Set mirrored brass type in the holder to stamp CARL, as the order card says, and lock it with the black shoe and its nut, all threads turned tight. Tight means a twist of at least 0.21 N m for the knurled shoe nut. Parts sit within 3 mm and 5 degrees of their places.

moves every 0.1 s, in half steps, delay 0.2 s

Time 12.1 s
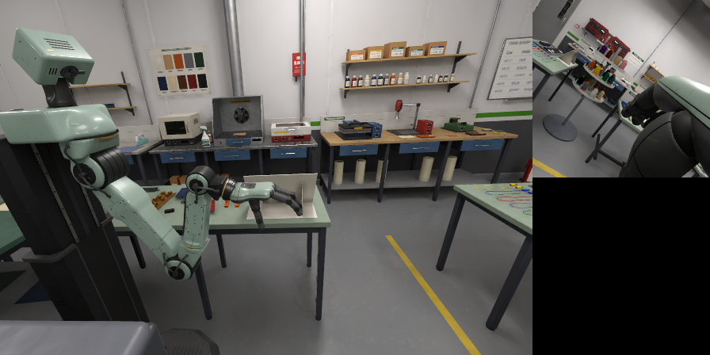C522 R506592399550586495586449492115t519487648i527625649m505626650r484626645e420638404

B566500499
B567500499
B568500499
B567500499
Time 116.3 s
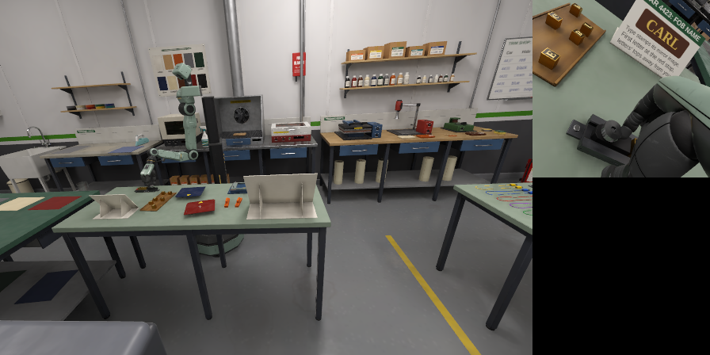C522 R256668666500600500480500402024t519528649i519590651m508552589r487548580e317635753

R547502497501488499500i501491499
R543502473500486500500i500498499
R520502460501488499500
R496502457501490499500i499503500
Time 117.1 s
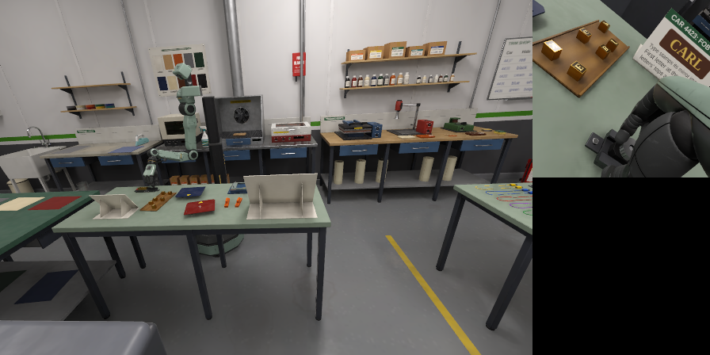C522 R262668661501600500496500400020t519528649i521582650m508552589r487548580e316635752

R469500532500492500500i499498500
R489500541501490501500i499496500
R512500539501490501500i500495500
R530500529500490500500i500493499
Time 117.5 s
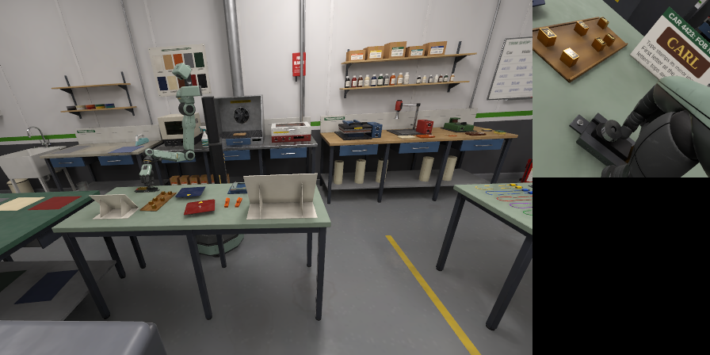C522 R254668665500600500503500400024t519528649i519590650m508552589r487548580e311634749

R546502508501488499500i501491499
R549502484501486499500
R529502467501488499500
R506502456501490499500i499503501
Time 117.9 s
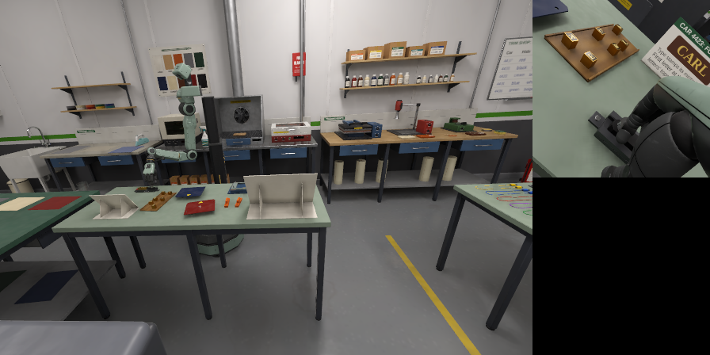C522 R260668670500600500510500401019t519528649i520579649m508552589r487548580e314634753

R481500463500490500500i499505501
R467500474500490500500i499507501
R455498490499490501500i498506500
R453500506499490501500
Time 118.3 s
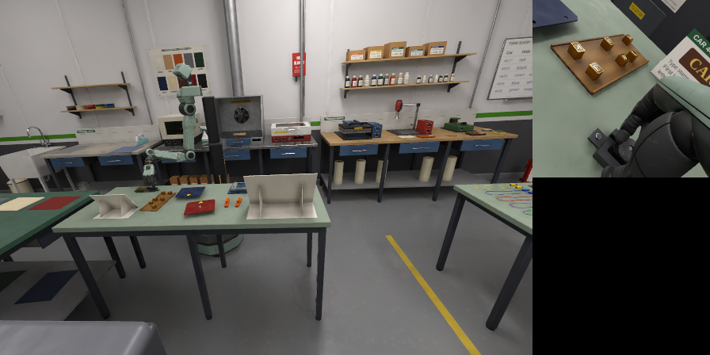C522 R261668662500600501519501402021t519528649i521583650m508552589r487548580e311634748

R464500523500492500500i499497499
R479500536500492500500i499495499
R500500541500490500500i500493499
R522500537500490500500i500491499
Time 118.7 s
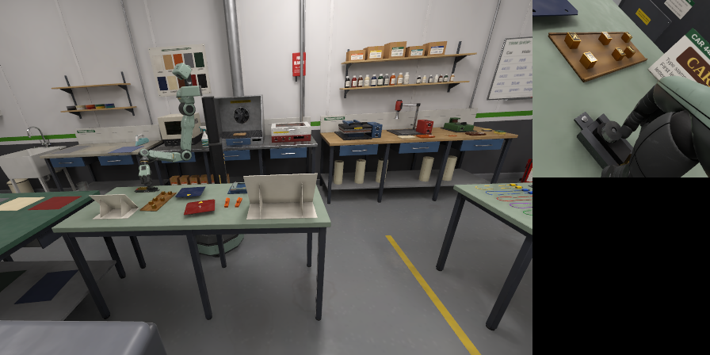C522 R253668664500600500526500404024t519528649i519591650m508552589r487548580e305632744

R540500520501488499500i500491499
R552500497501486499500i500496500
R536502474503488500500
R515502461501490499500i499503501
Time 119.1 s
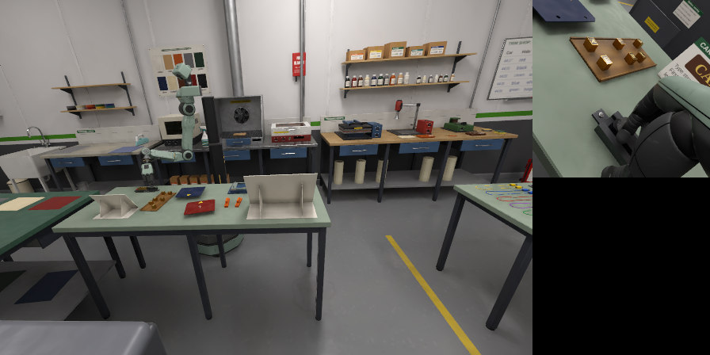C522 R257668669500600499533499406019t519528649i520579649m508552589r487548580e307633747

R491500462500490500500i499505501
R477500464500490500500i498508501
R480502470i497508501
R494506479i498503500
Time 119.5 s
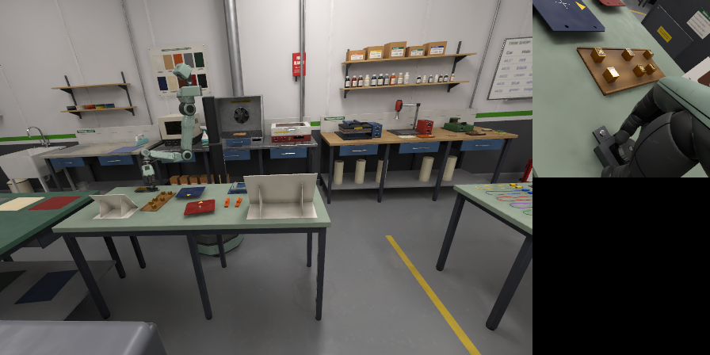C522 R261668662500600501542501409019t519528649i521581650m508552589r487548580e306632744

R502504490i499501500
Ri500499500
R501500501
Ri500498500
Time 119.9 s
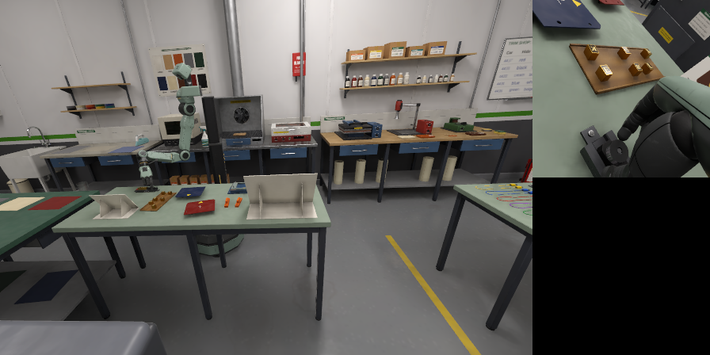C522 R259669658500600501543501410022t519528649i519586650m508552589r487548580e302631740

hold
hold
R497496506
R491492511
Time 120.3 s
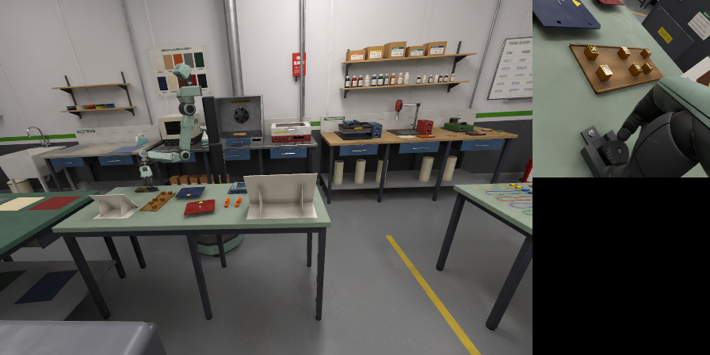C522 R259669658500600501542500409021t519528649i520585650m508552589r487548580e302631741

R476494509
R463498507
R461500520
R472500537
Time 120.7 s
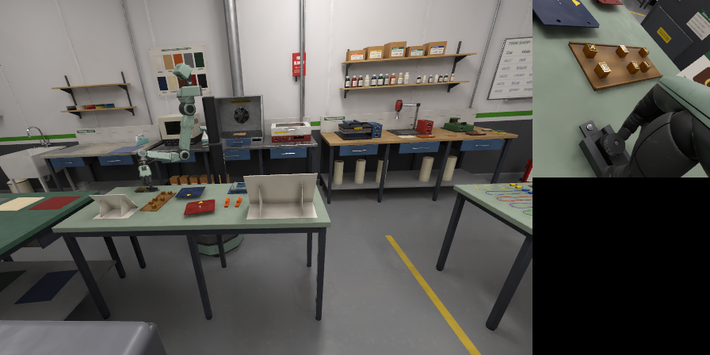C522 R255668660500600500542500409023t519528649i519587651m508552589r487548580e301631740

R497500547i501496499
R523500545
R545500524i500497499
R552502500
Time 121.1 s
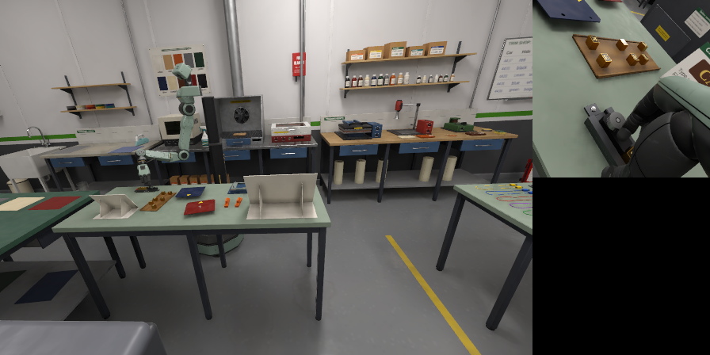C522 R251668668500600500542500409021t519528649i520584650m508552589r487548580e300631742

R540502476500498500500i499501500
R521500458i499502501
R496500457i499504501
R480500461
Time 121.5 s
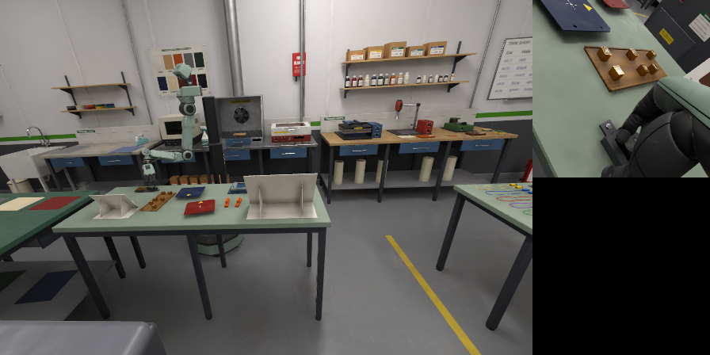C522 R261668666500600500543500410020t519528649i520581649m508552589r487548580e306633746

R482502470i499503500
R493506481
R502504493i500499500
Ri500499500
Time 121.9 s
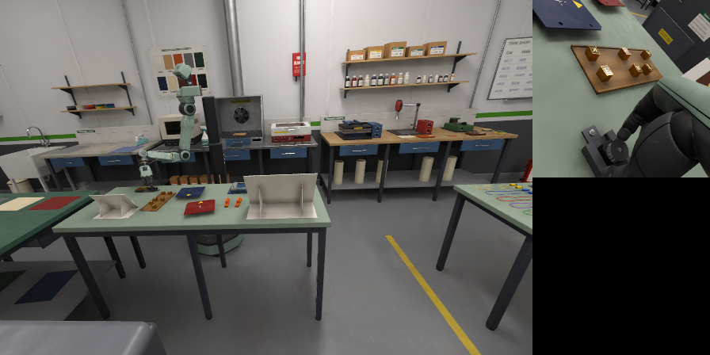C522 R259669659500600500543500410022t519528649i520585650m508552589r487548580e302631741

R501500501
hold
hold
hold
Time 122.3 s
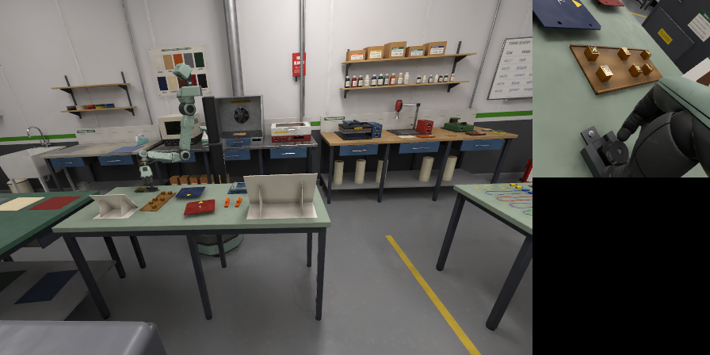C522 R259669658500600500543500410021t519528649i520585650m508552589r487548580e302631740

Rt500505500i500496500
Rt500508500i501492500
Rt500511500i501490500
Rt500506500i501492500
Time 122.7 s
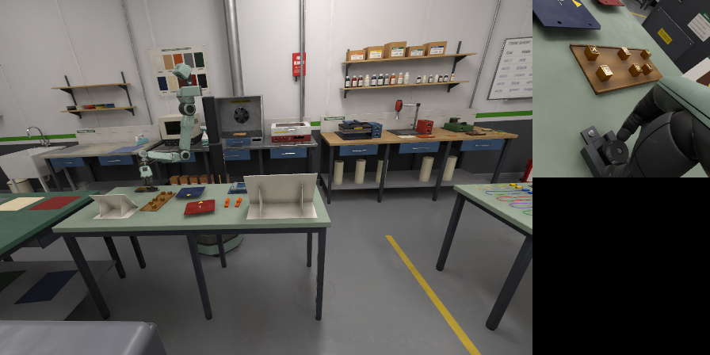C522 R259669658500600500543500410018t519530649i520583650m508552589r487548580e302631741

Rt500502500i500499500
Rt501513496i502486496m500500499r500500499
Rt503527490i505473490m500500496r500500496
Rt505537484i507463483
Rm500500496r500500496
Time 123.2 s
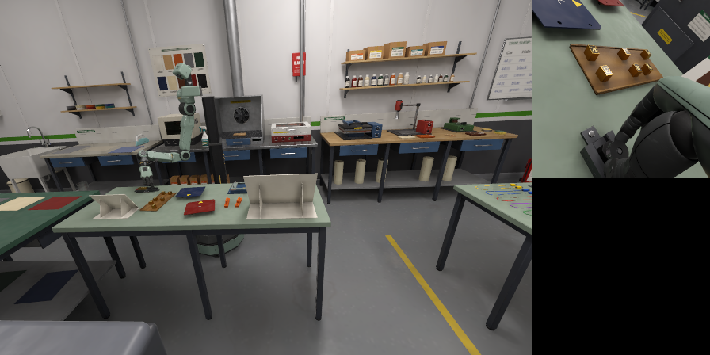C522 R259669658500600500543500410008t519537649i521577650m508552588r487548579e302631741

Rt504536485i506463483m500500496r500500497
Rm500500496r500500497
Rm500500496r500501497
hold
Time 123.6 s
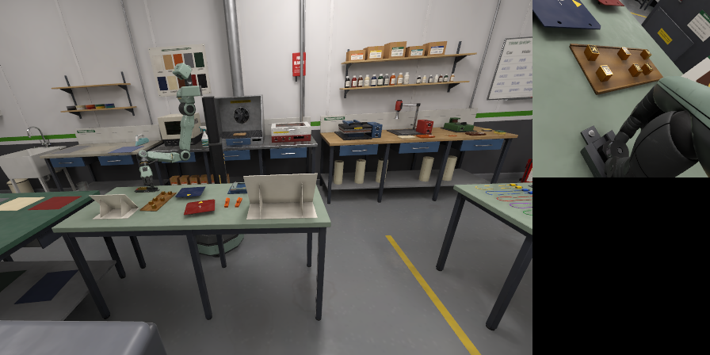C522 R259669658500600500543500410007t519538649i521576650m508552583r487548574e302631741

R500498500500508500500m500500496r500501497
R500498500500520500500
R500498500500528500500t505537484m500501497r500501497
R499498499500532500500
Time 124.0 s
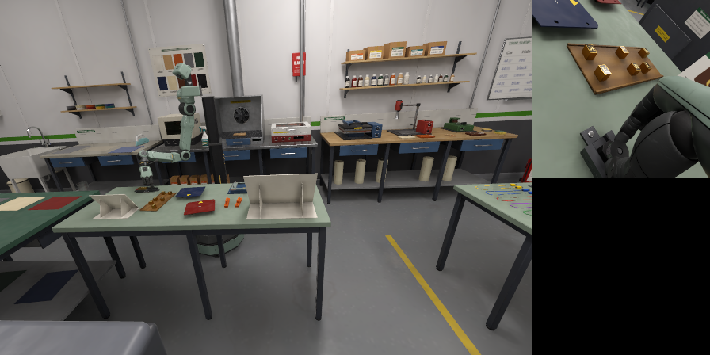C522 R259669658500600500539500408007t518538649i521576650m508552578r487549570e303631741

R499500499500534500500
R497500500500534503500t510536484m500501499r500502499
R497498500500534503500
R497498500500536500500
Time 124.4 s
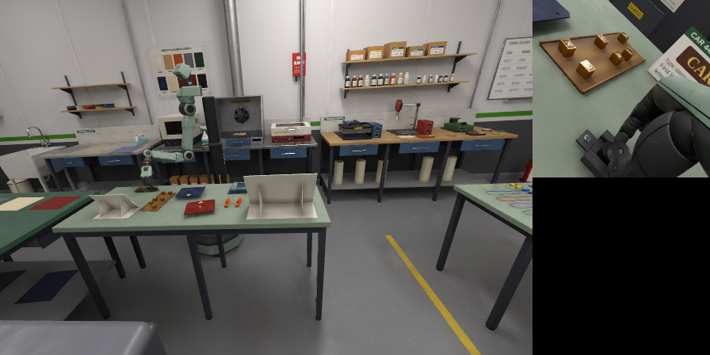C522 R259669658501600500515500401007t515538648i521575650m508553576r487550568e308633745

R497500500500536500500
R497500500499534501500
R499498501500534503500
R497498500501536501500
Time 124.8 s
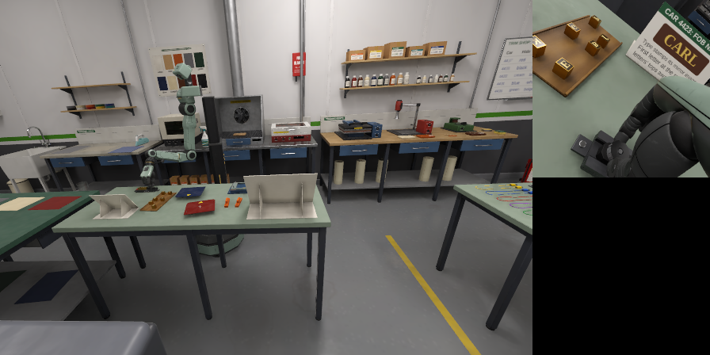C522 R259669658501600500489500401008t516538648i521575650m508554576r487552567e313634749

R497500500500536500500t511537485i506464484
R496498501500536500500
R497498503501536501500t514538484
R497500503501536501500
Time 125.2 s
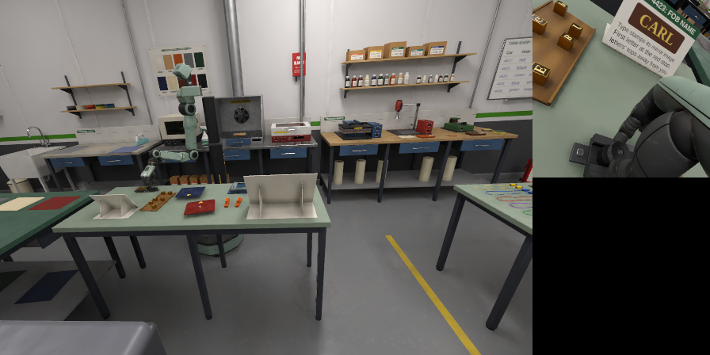C522 R259669658501600500463500407008t513538648i522574650m508554576r487552567e317635752

R497498503501534501500
R497498503501532501500t517538484
R496500504501532501500
R496498504501530501500t519538484
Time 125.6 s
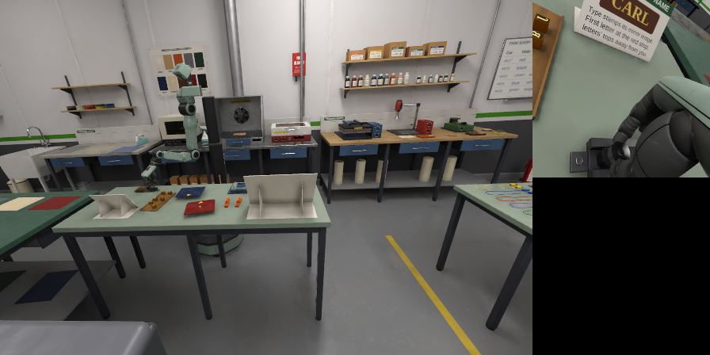C522 R259669658500600500441500419007t512538648i523574650m508554576r487552567e319635754

R496498504501528501500
R496500504500526500500t520538484i504466484
R496500504501524499500
R497498506503524500500t523538484
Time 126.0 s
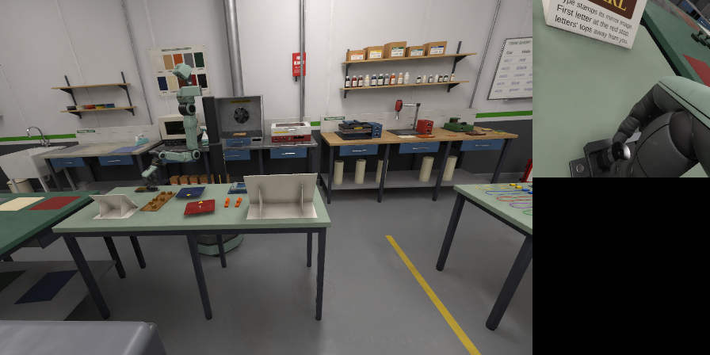C522 R259669658500600499426500433007t511538648i524574650m508554576r487552567e320635754

R498500504503524500500
R497500503501522501500
R497498506501520501500t525539483
R497498506503520500500
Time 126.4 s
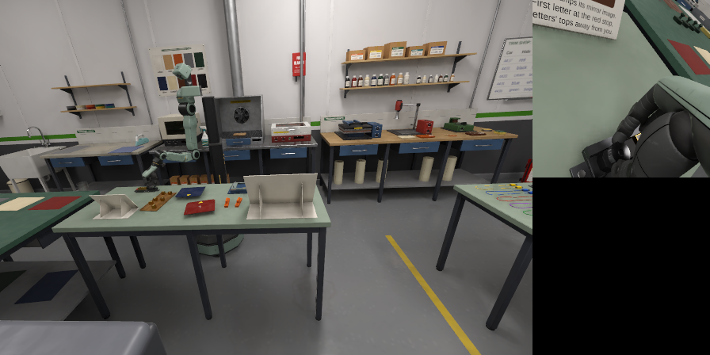C522 R259669658500600499417500445007t510538647i524573650m508554576r487552567e320635753

R496498504503516500500
Rt526539483i503467485
Rt494529487i504468485
R501500518t489506499
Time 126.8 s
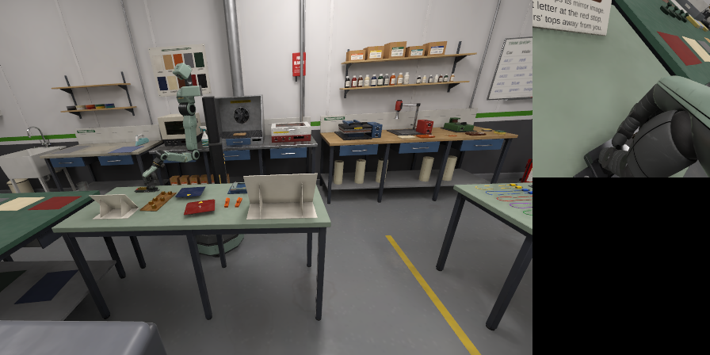C522 R259669656499600499412499453000t534558641i524568648m508554576r487552567e319635751

Rt488501501i505477489
R503496506500500500500t488500501i504478489
hold
R501496510500500500500t489503500i505476489
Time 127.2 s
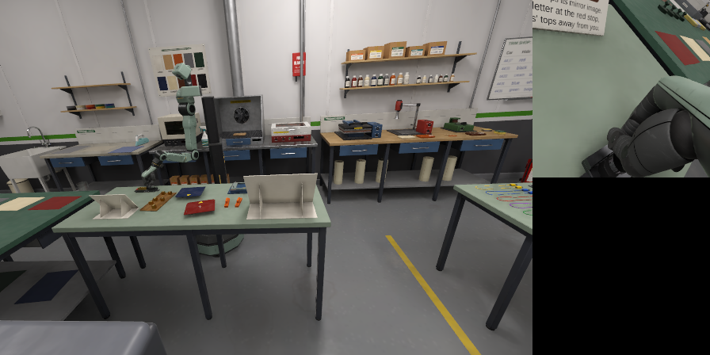C522 R258669656499600499411499454000t535568637i522565648m508554576r487552567e319635750

R503498509t488503500
hold
Rt489504498i504476489
hold
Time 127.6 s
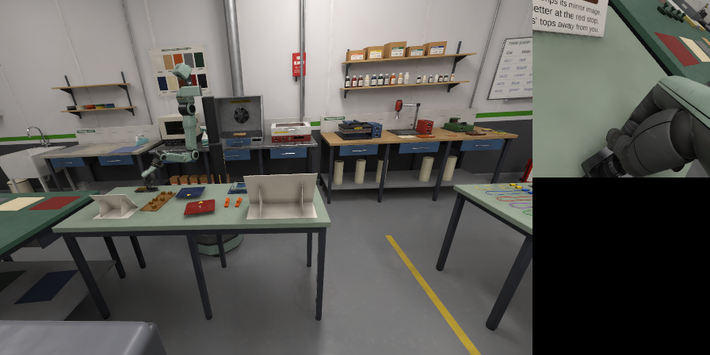C522 R258669655499600498411498454000t535567639i523563648m508554576r487552567e319635750

R500498503500500500500t490503497
Ri502476489
Rt490504496i502478490
Ri500479490
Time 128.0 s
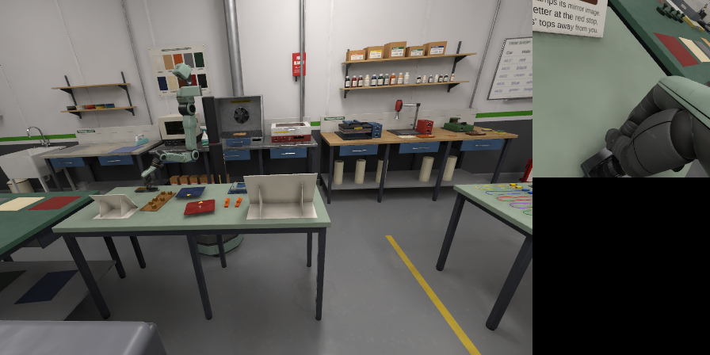C522 R258668655499600498411498454000t537565638i524562648m508554576r487552567e319634750

Rt488506496i498481491
Rt488506495
R500500500500500500500t486507495i494484492
Rt485509494i492490495
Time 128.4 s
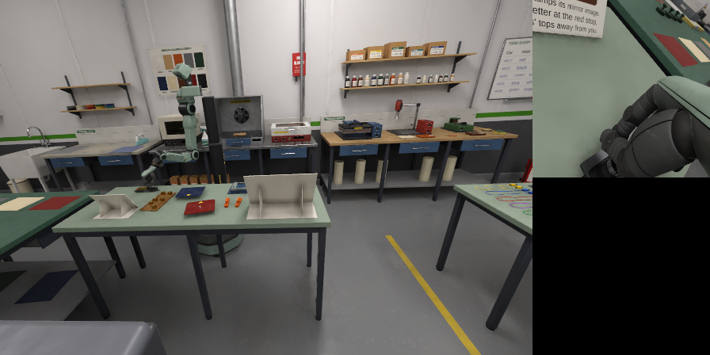C522 R258668655499600498411498454000t543560638i531558648m508554576r487552567e319634750

Rt484511494i490494497
Rt486510495i493493496
Rt491507496i500486493
hold
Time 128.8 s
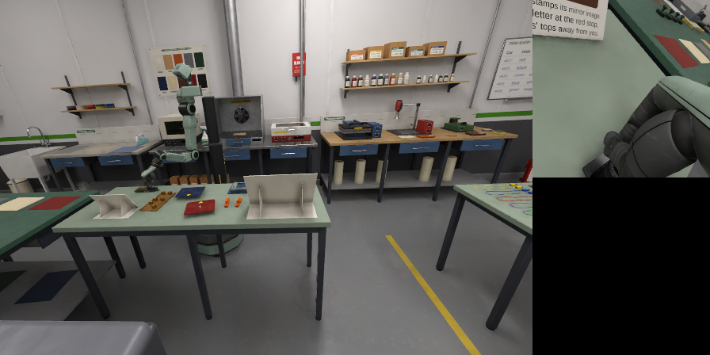C522 R258668654498600497411497454000t537560636i523556647m508554576r487552567e319634749

hold
Rt487509496i494492495
Rt491508497i491496497m500500501r500499501
Rt490494503i490512504m500499506r500498505
